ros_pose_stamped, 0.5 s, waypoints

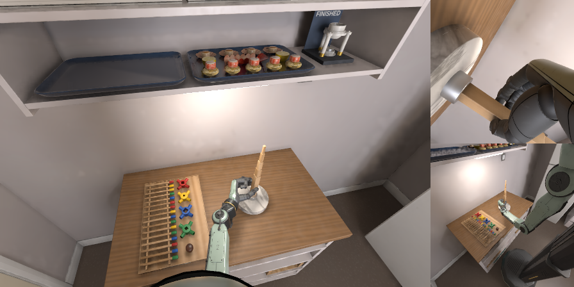R 620 -312 130, 18 -98 -7, 98 18 -4, 20, tips 20 36 148, 30 75 149, 7 75 149, -13 52 67. Base. Head -11 43. Camera 111 -16 948, 72 -14 -68, -19 -98 0
pose: {position: {x: 0.6200, y: -0.3118, z: 0.1299}, orientation: {x: 0.457, y: 0.569, z: -0.449, w: 0.515}}
gripper: {position: 0.0197}
thumb: {thumb_x: 0.0199, thumb_y: 0.0363, thumb_z: 0.1479}
index: {index_x: 0.0296, index_y: 0.0755, index_z: 0.1494}
middle: {middle_x: 0.0073, middle_y: 0.0747, middle_z: 0.1491}
ring: {ring_x: -0.0134, ring_y: 0.0515, ring_z: 0.0675}
base: {forward: 0.0000, left: 0.0000, turn_left: 0.000}
head: {pan: -0.191, tilt: 0.752}

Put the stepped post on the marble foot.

pose: {position: {x: 0.6198, y: -0.3116, z: 0.1089}, orientation: {x: 0.456, y: 0.570, z: -0.450, w: 0.515}}
gripper: {position: 0.0051}
thumb: {thumb_x: 0.0198, thumb_y: 0.0442, thumb_z: 0.1459}
index: {index_x: 0.0295, index_y: 0.0714, index_z: 0.1483}
middle: {middle_x: 0.0073, middle_y: 0.0707, middle_z: 0.1471}
ring: {ring_x: -0.0134, ring_y: 0.0516, ring_z: 0.0675}
